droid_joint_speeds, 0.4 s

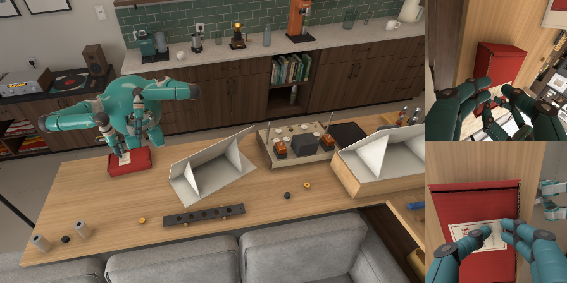R joints 137 74 -83 105 113 -92 -106, 496 -174 946, 1 4 -100, -98 22 0, 13, tips 0 -16 145, 12 14 146, -12 15 147. L joints 130 49 -62 127 -110 87 104, 461 -52 988, 58 -35 -73, 79 4 61, 14, tips 0 16 146, 12 -15 147, -12 -15 147. Torso joints 325. Base. Camera 1565 -83 1854, -67 29 -68, 45 89 -7

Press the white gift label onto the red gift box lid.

[0.02, -0.08, -0.07, -0.26, -0.02, -0.02, -0.19, 0.90, 0.000, 0.000, 0.000, 0.000, 0.000, 0.000, 0.000, 0.000, 0.000, 0.01, 0.00, 0.00, 0.00, 0.01, 0.01, 0.00, 0.89, 0.000, 0.000, 0.000, 0.000, 0.000, 0.000, 0.000, 0.000, 0.000, -0.002, 0.000, 0.000, 0.000]
